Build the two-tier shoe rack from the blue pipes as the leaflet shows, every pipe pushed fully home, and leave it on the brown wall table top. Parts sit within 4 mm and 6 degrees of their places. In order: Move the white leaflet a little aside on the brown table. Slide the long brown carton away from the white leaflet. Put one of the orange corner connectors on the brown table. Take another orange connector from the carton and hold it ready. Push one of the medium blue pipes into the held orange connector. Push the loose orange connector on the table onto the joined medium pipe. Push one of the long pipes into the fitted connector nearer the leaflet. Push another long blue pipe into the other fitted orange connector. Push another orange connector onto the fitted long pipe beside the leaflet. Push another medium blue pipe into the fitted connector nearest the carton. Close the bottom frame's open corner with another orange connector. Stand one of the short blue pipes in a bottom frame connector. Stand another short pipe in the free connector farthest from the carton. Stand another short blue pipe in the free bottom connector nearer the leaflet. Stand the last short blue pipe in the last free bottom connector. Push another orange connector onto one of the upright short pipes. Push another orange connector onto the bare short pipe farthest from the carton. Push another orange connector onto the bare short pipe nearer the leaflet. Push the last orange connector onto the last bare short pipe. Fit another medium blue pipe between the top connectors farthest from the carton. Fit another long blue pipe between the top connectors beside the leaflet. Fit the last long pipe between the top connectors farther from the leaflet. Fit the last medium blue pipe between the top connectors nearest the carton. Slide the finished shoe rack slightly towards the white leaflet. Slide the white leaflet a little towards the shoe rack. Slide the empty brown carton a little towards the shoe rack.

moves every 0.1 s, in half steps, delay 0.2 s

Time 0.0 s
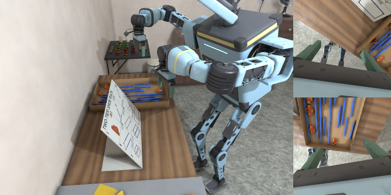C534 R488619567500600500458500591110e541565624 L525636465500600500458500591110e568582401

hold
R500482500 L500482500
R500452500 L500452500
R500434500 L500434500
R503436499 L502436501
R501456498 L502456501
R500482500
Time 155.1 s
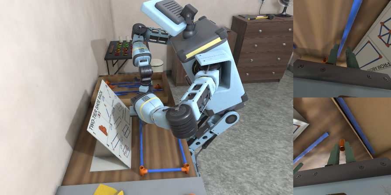C534 R498679507500600500537500593015e488585573 L489682466498589546400499496022e530613378

L500502500
L498516499
L498530499501500498500
L498532499
L498528499
L500524500
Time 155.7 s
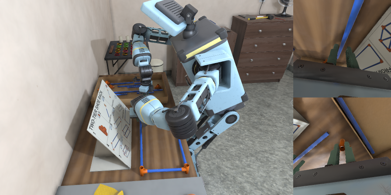C534 R498679507500600500537500593015e488585573 L489687466498588547400500496022e530615379

L500522500e494502504
L500514500
hold
hold
L500500500500500500478
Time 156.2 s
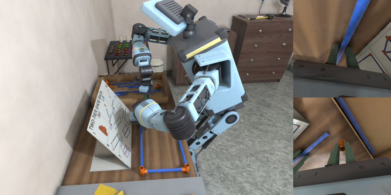C534 R498679507500600500537500593015e488585573 L488692466498588547400500496022e529616380

L500500500
hold
hold
hold
hold
L498492499502500501500
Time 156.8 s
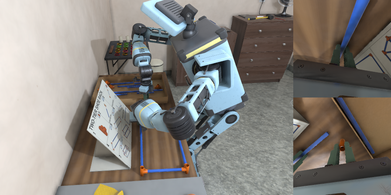C534 R498679507500600500537500593015e488585573 L489692466498588547400500496011e529616380

L496484499506498500500
L495482496506498500500
L495484496506500500500
L496488499
hold
hold
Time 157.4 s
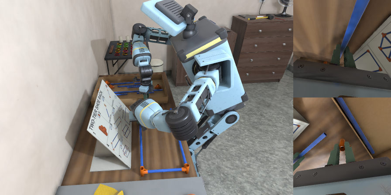C534 R498679507500600500537500593015e488585573 L488688466498586551400500495011e531615378

hold
R493496508
R483494515
R470500510
R459510501500502500500
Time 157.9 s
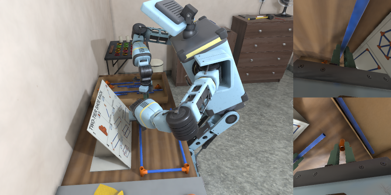C534 R497679508500600500537500593015e488585575 L487688466498586551400500495011e531615378

R456514498
R455514495e497512497
R457514494e498514495
R461510496498500499500e498514495
R477506498e499506497
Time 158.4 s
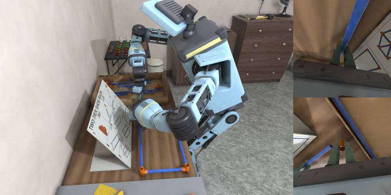C534 R486682508500600500538500593015e487589575 L488688466498586551400500495011e531615378

Re500500500
R500500500
hold
hold
R502500494502500501500
